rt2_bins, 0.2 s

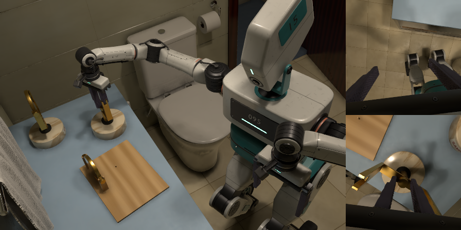R 365 -608 893, 0 0 -100, 20 -98 0, 36. L 312 204 1004, 0 0 -100, 0 -100 0, 128. Base. Camera 838 450 1928, -43 -55 -72, -71 70 -11

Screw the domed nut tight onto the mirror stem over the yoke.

0 128 128 128 128 128 211 184 128 128 128 128 128 128 0 128 128 128
